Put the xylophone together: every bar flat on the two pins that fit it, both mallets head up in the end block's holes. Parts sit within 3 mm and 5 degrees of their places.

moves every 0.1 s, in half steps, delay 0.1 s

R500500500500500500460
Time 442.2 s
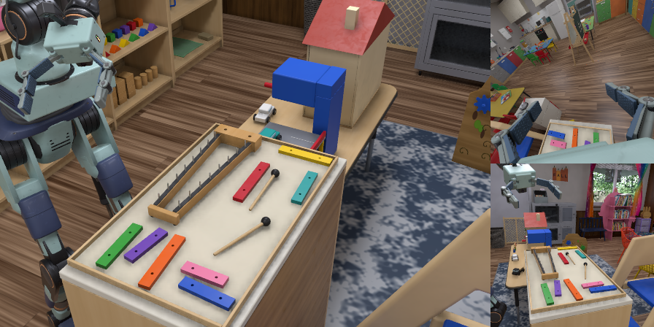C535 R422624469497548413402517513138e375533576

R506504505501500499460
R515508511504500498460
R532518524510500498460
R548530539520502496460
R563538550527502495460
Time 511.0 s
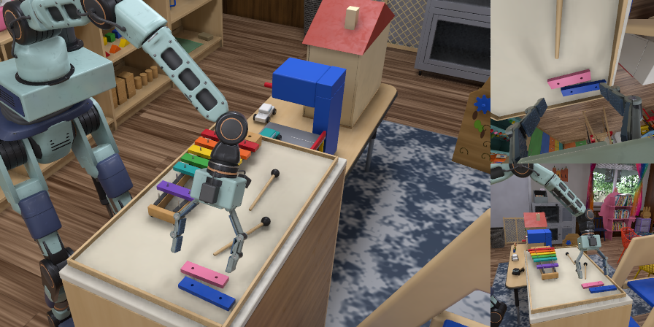C535 R484709459479588457589499455118e437594522

hold
hold
hold
R500506500
R501512501
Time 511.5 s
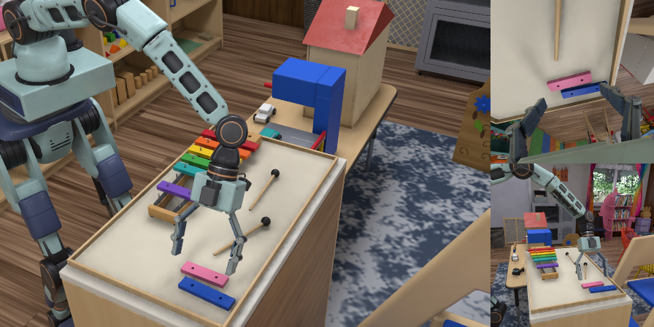C535 R484710459479588457590499456118e438595522

R501520501
R500524500
R500524500
R500522500
R501516499
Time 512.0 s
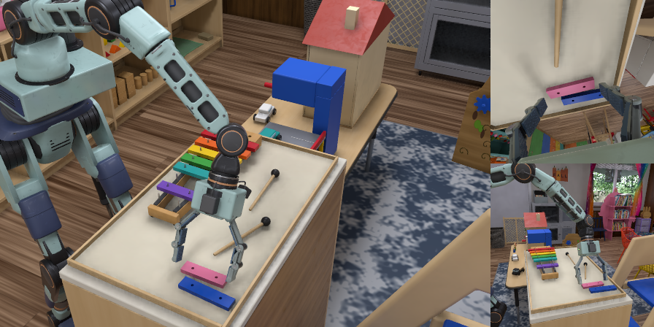C535 R485716459479588457590499456118e439599522

R501510499
hold
hold
R499500501500500500476
hold
hold
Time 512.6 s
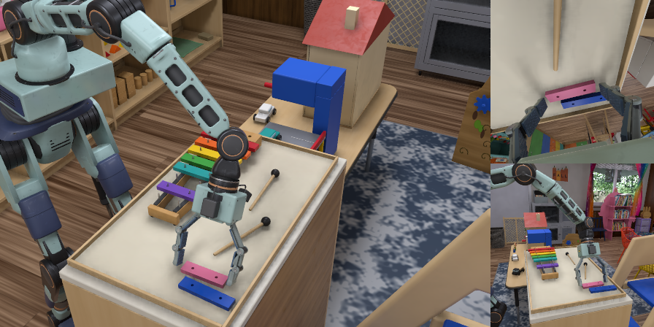C535 R485717459479588457590499456111e439600522

hold
hold
hold
hold
hold
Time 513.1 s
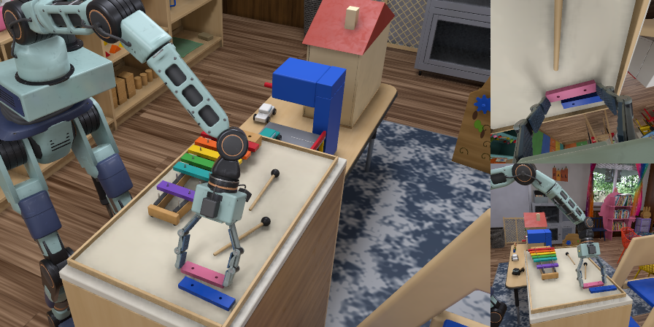C535 R485717459479588457590499456104e439600522

R500488500
R500470500e496476507
R497440503e490454510
R495418512e482436513
R481416537e477418525
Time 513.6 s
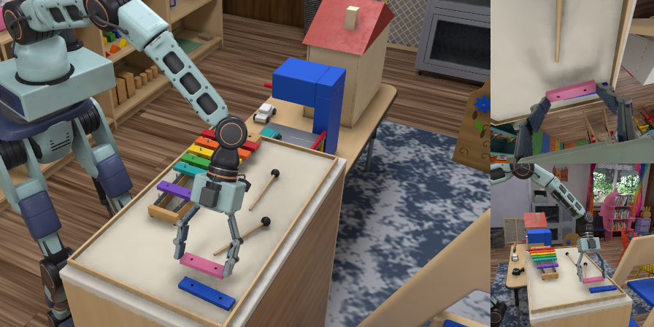C535 R484703461480588457590499456104e437590524

R471428563
R462454585500502500500
R455480595
R453496601
R453500601
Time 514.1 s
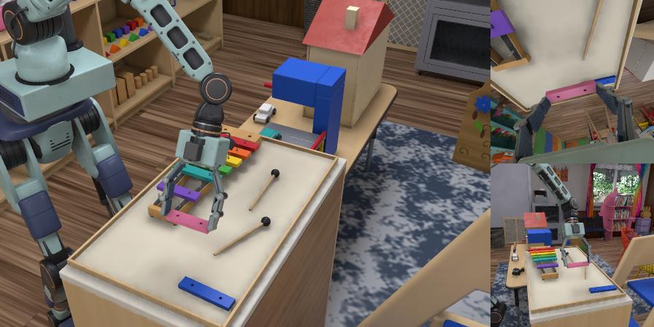C535 R473695483480588456590498456104e431569536

R453502601
R453506601501502501500e497464550
R457516593e506478546
R466526580
R479530549
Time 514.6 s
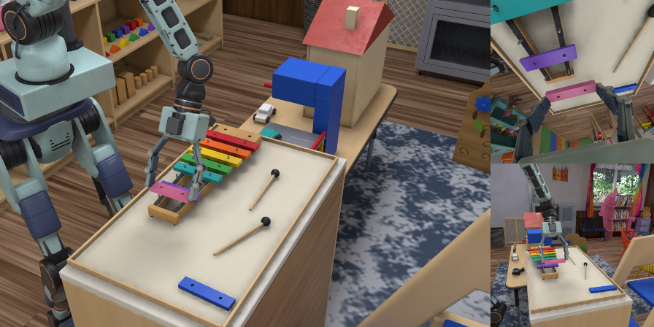C535 R461699510479588456589499455104e431561548

R489528523
R496520507
hold
R500500500
hold
hold
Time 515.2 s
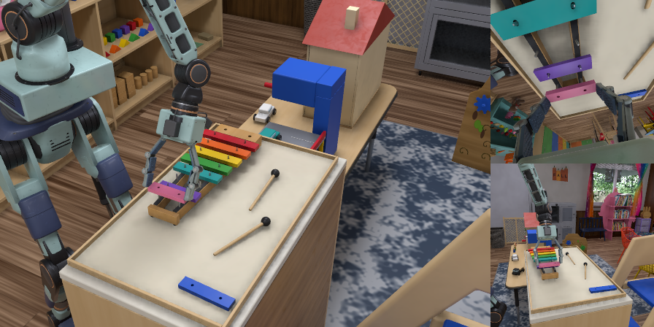C535 R460702511479588457589499455104e433563549

R500502500
R499504501499500501500
R499506501
R500508500
R500510500
R500510500
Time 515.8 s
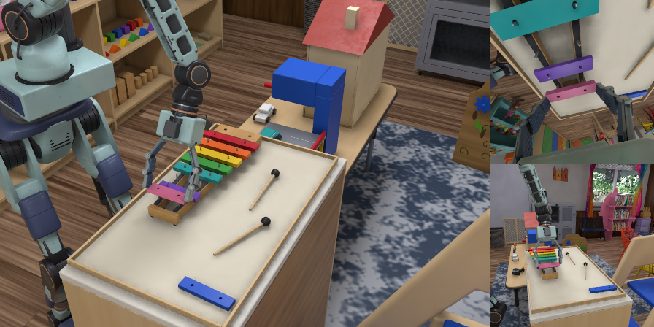C535 R460704511478587457589500455104e435565549

R500510500
R500510500
R500510500
R500508500
R500508500
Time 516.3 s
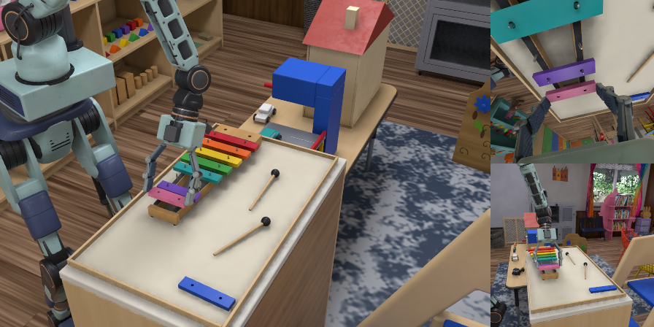C535 R460706512478587457589500455104e437566548

R500510500
R500510500
R500508500
R500506500
R500502500500500500510
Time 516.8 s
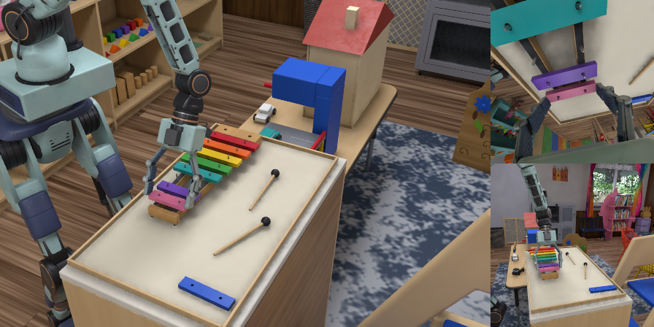C535 R460709512478587457589500455104e438568548

hold
hold
hold
hold
hold
R500488500
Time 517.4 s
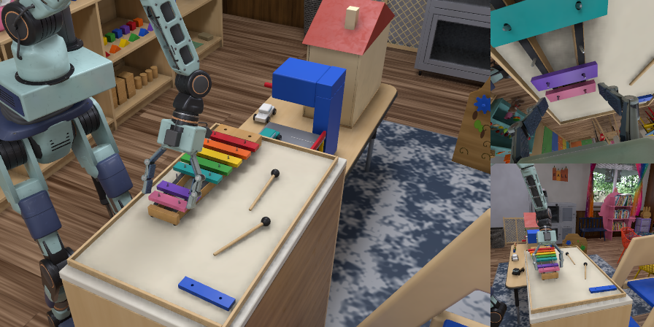C535 R460709512478587457589500455114e438568548

R500472497500498500460
R503450491500488500460
R505436483501478501460
R512444470504470501460
R518460454504464501460
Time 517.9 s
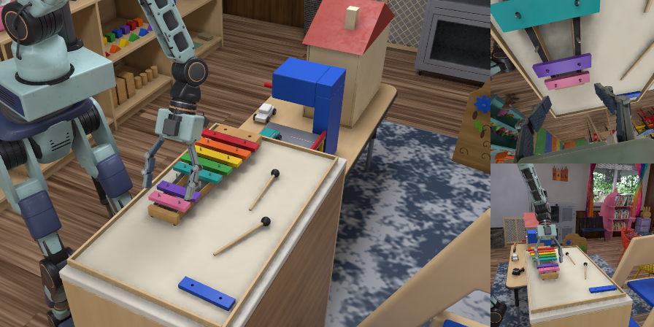C535 R461697509484588455594500466088e428559548

R522478444501464501461
R525488438501464501500
R526494437503462500500
R523500437503462500500
R525500438503462500500
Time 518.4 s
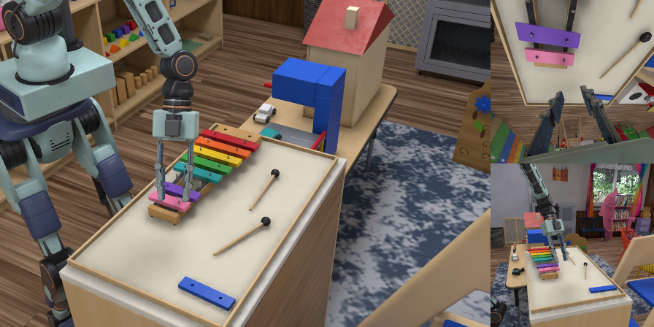C535 R468693491501589454600501504042e422557541

R526500437501464501500
R525500435501464501500
R523502437503462500500
R526500437503462500500
R526500437503462500500
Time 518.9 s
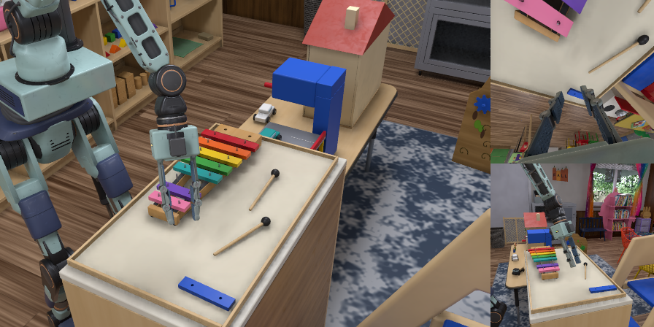C535 R475693474515590459593501538042e415561528

R526502437503462500500
R525502435503462500500
R525506435503462500500
R525510435503462500500
R525522441503462500500
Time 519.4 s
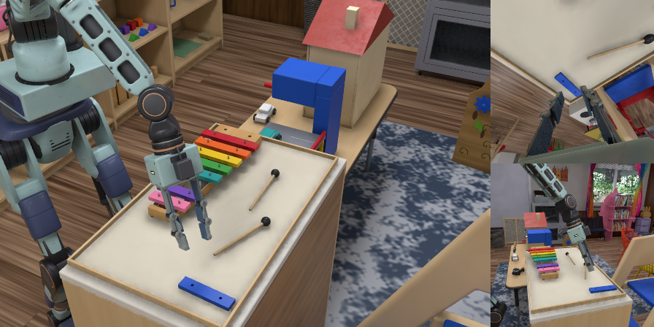C535 R481693458527591469576500565042e401575508

R524532445503462500500
R517548458501464501500
R509556473500468500500
R505550488499478499500
R501534496499490499500e488540483
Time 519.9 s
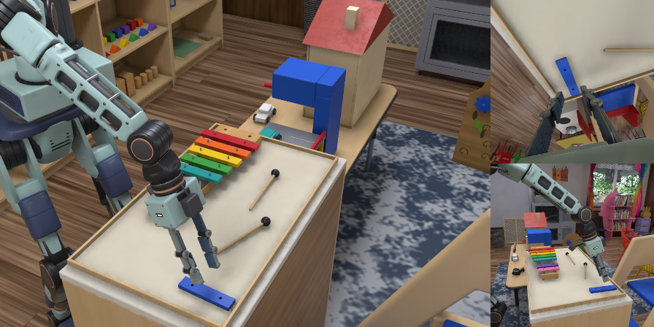C535 R486704446534592480552499585042e394597495

R501516501500496500500e491522492
R500506500
hold
hold
R500504500499500499500
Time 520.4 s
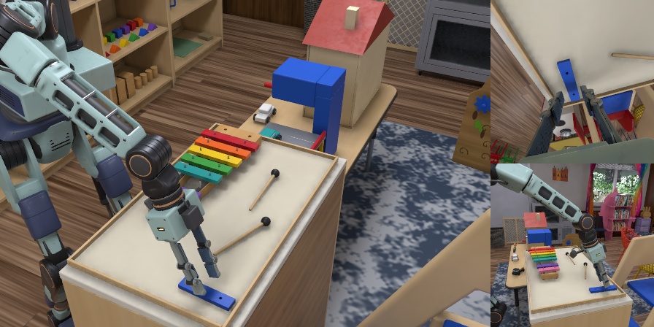C535 R486708446535592481550499587042e393600494

R503508500
R503516500
R501522499500500497500
R501524499
R500520500
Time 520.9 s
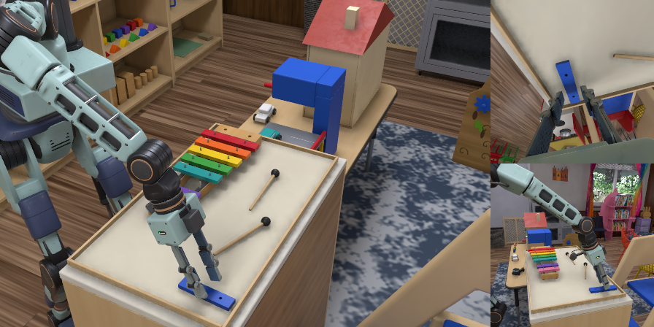C535 R487712446537591481550499587042e394603493

R500516500
R500510500
hold
R500500500
R500500500500500500476
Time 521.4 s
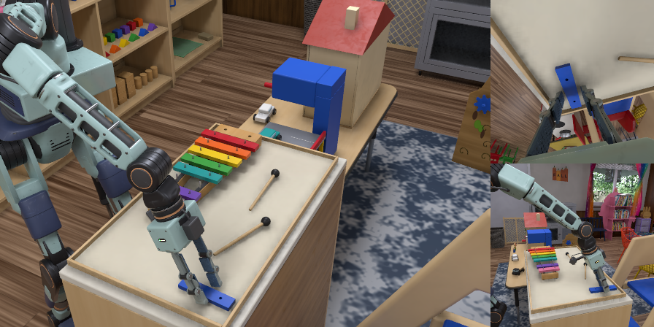C535 R487714446537591481550499587042e394604493

hold
hold
hold
hold
hold
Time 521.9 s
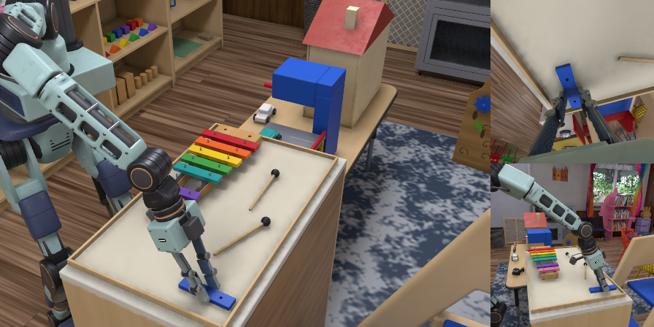C535 R487714446537591481550499587027e394604493

hold
hold
R500486500
R500470500
R499444504
R496426513
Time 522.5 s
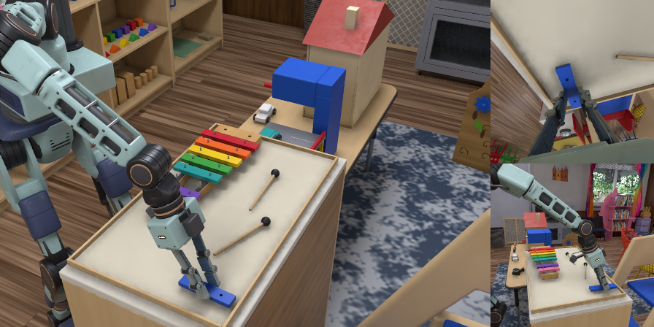C535 R487710446537591480550499587027e392600494

R493420534
R488430560e484418529
R483454583501498501500
R481478597
R479494601
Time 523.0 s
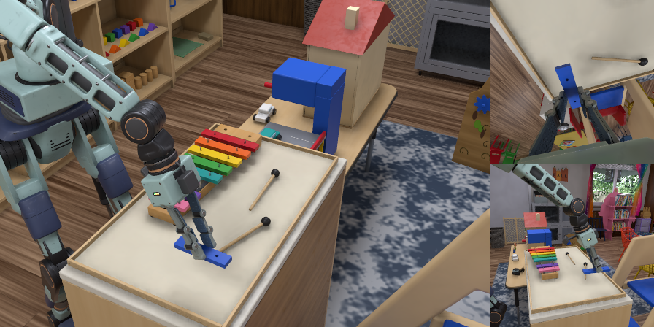C535 R484693461537591481549499587027e389579502

R481498603
R481500603501498501500e529434554
R479500601e538434562
R479500601e541440568
R479500601500498503500e547444576
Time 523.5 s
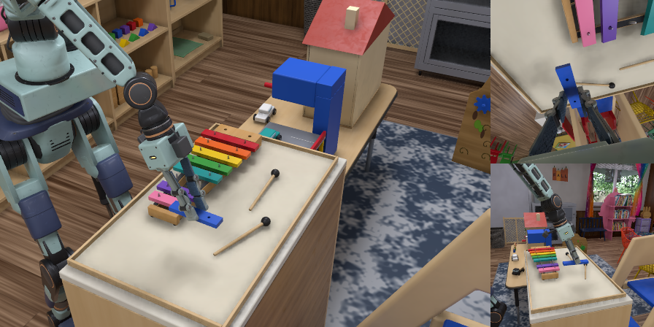C535 R478693489537591481548499588027e397561518

R481500600e542454575
R482502601e516472545
R480504604501500499500e493488513
R479506598e488498495
R483518591e499514483
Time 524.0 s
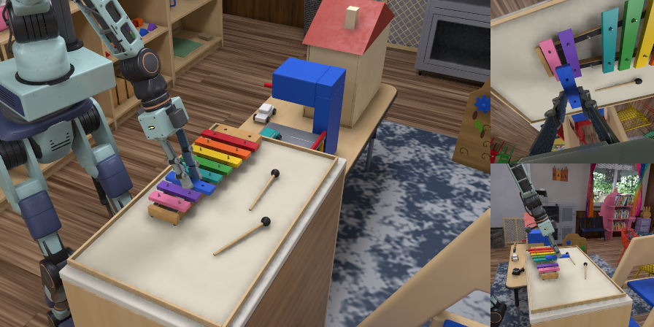C535 R472693516536591481547500588027e401554528

R487528578501498501500e512526473
R493530548e515530470
R497526524e513528474
R499516507e507518484
Re503506494
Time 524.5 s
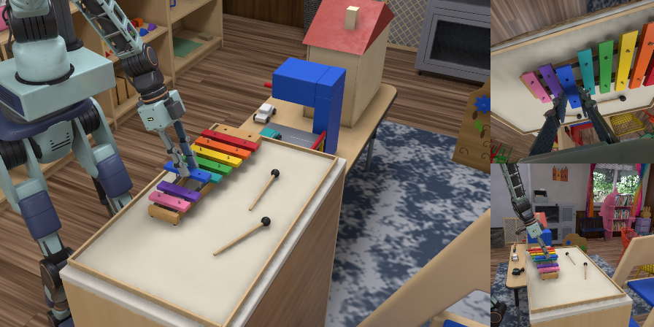C535 R469699531536592482546499589027e404560522

hold
R500500500
hold
R500502500
R500504500
R500508500
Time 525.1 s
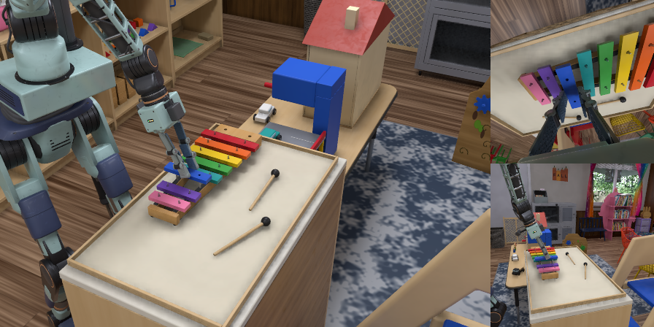C535 R469700531536592482546499589027e404561521

R501510501
R501510501
R500510500
R499510499
R500510500499500499500
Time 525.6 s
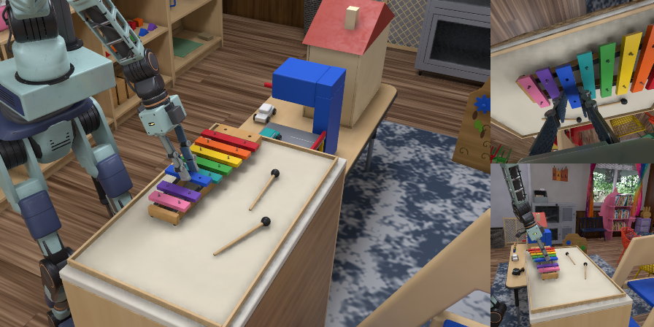C535 R470703531536592482546499589027e405564519

R500510500
R499510501
R499510501
R500510500
R500510500
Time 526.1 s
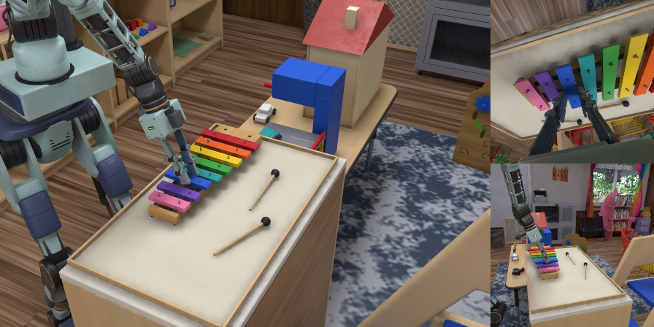C535 R469705531536591481546500589027e406567516

R500510500
hold
R500502500500500500510
R500500500500500500505
hold
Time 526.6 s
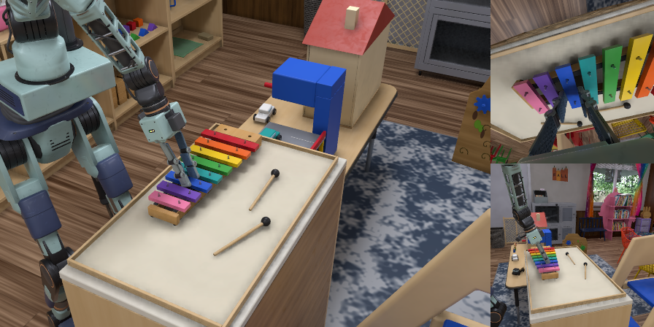C535 R469707531536591481546500589035e407569515

hold
hold
hold
hold
R500486500
R501472499500502500500
